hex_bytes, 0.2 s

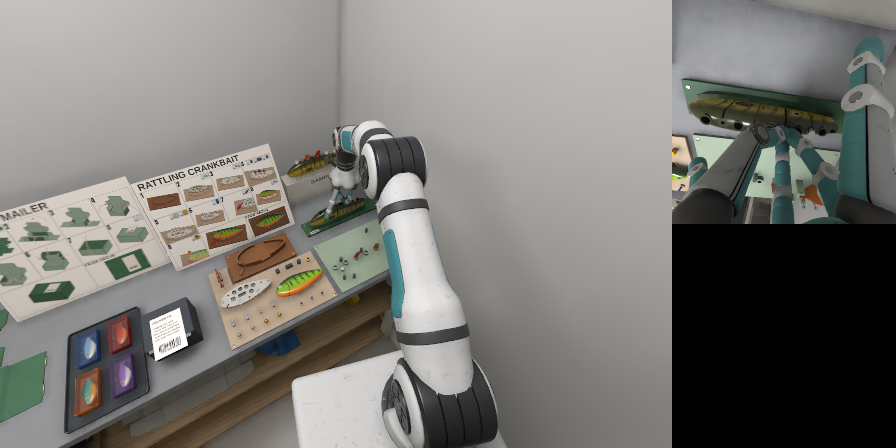R 32 735 758, 0 100 1, 96 0 -27, 0, tips 0 -4 145, 106 -35 135, 6 6 148, -7 6 149, -108 -35 134. Base. Camera 814, 0 76 66, 100 0 0

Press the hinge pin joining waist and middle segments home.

8137FC76C7FE7FA800FFF800800800800800800800800800800800800800800800800800800
